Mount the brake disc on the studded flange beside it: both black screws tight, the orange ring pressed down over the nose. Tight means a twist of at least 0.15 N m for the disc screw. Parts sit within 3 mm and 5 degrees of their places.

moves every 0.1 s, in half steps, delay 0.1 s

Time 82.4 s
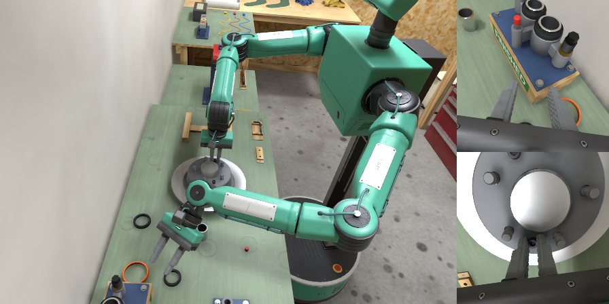C542 R502713474500600500403500522012e515640565 L467700360453565439421500561041e581651364

R503498501497622499500
R501498502499622498500
R501498502499622498500
R501498502498620501500
R501498502498622501500
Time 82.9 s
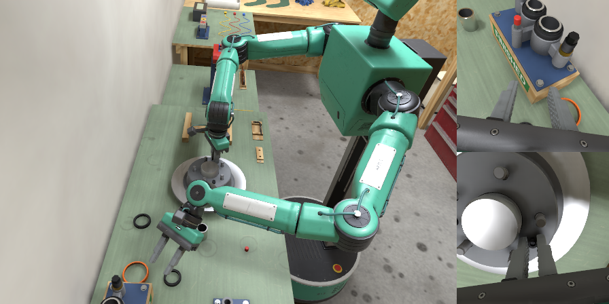C542 R502713473500600500477500597012e515643565 L467700360453565439421500561041e581651364

R501498502498624501500
R501498502500622500500
R501498502499622498500
R501498502497604499510
R501498502500522500506
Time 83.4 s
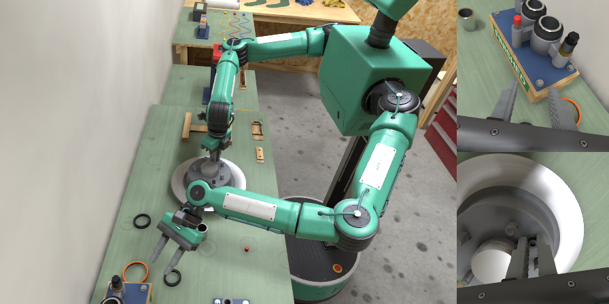C542 R502713473500600500575500566021e516646566 L467700360453565439421500561041e581651364

R503500503501434502500
R503498501501388502500
R503498503500378500500
R503498503500376500500
R503498503500378500500
